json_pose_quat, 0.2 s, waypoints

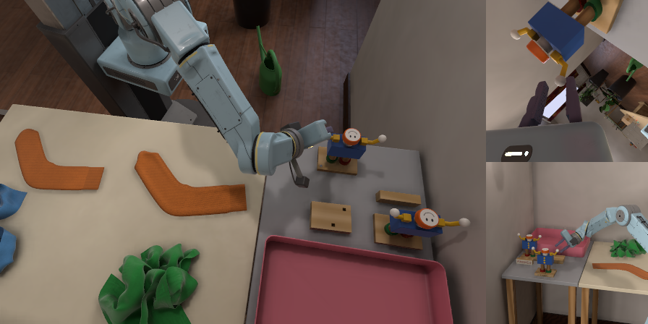R 714 -195 146, 48 74 -47, -58 -14 -80, 30. Camera 713 -565 701, -22 38 -90, 91 40 -5
{"arm": {"position": [0.714, -0.195, 0.146], "rotation": [0.511, -0.753, 0.412, -0.041], "gripper": 0.030}}

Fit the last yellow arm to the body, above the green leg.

{"arm": {"position": [0.658, -0.192, 0.216], "rotation": [0.507, -0.753, 0.416, -0.045]}}
